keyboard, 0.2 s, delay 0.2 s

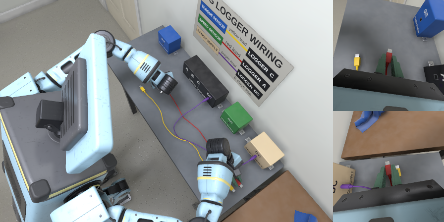R 296 973 111, 48 70 -52, -75 2 -66, 16. L -49 973 634, -24 71 66, 93 -2 37, 16. Base. Camera 1836, 0 91 41, 100 0 0

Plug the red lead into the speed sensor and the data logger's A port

R> a31 r30 s11 x15 L> a27 r30 s19 x16
